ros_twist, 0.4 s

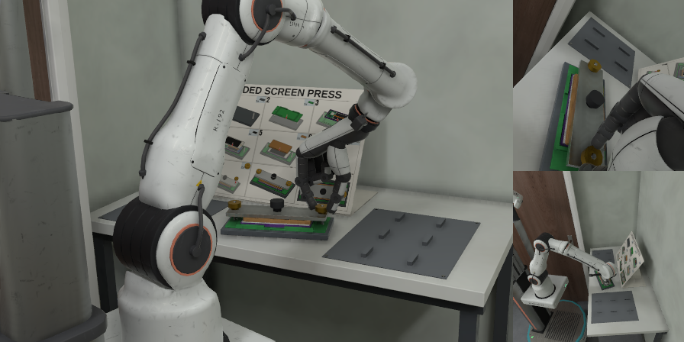R 567 106 64, 0 2 -100, -18 98 2, 11, tips 23 44 176, 22 88 177, 9 64 89, -14 60 80, -31 60 72. Base. Camera -497 -710 519, 70 66 -27, 68 -73 -3

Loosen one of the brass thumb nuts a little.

twist: {linear: {x: -0.001, y: 0.001, z: 0.000}, angular: {x: 0.00, y: 0.00, z: 0.67}}
gripper: {position: 0.000}
thumb: {thumb_x: 0.000, thumb_y: 0.000, thumb_z: 0.000}
index: {index_x: 0.000, index_y: 0.000, index_z: 0.000}
middle: {middle_x: 0.000, middle_y: 0.000, middle_z: 0.000}
ring: {ring_x: 0.000, ring_y: 0.000, ring_z: 0.000}
little: {little_x: 0.000, little_y: 0.000, little_z: 0.000}
cmd_vel: {linear: {x: 0.000, y: 0.000}, angular: {z: 0.000}}
